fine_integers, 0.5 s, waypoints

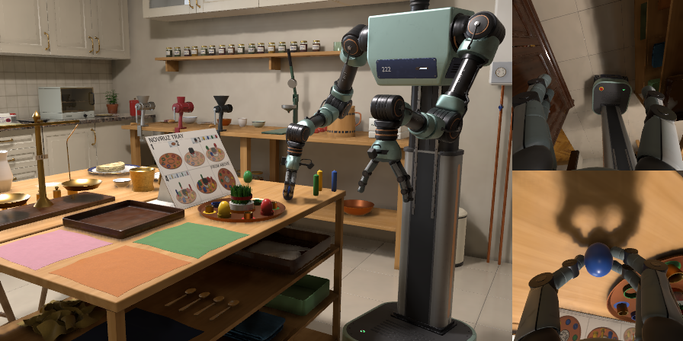R 288 -394 798, 10 -11 -99, 73 68 0, 34, tips 0 -26 146, 12 26 146, -12 25 147. L 511 175 922, 0 0 -100, 0 -100 0, 126, tips 0 75 145, 12 -74 147, -12 -74 147. Base. Camera 1692 907 1226, -68 -72 -18, -73 69 0
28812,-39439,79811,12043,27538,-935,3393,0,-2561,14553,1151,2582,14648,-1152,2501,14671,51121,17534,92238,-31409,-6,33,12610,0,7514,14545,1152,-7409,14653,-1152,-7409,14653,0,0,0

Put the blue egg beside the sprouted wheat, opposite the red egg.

30545,-40732,85538,12271,27424,-952,1916,0,-1754,14266,1151,1835,14445,-1151,1849,14535,51104,17529,92250,-31418,-6,45,12610,0,7515,14543,1152,-7410,14652,-1151,-7410,14652,-23,3,0
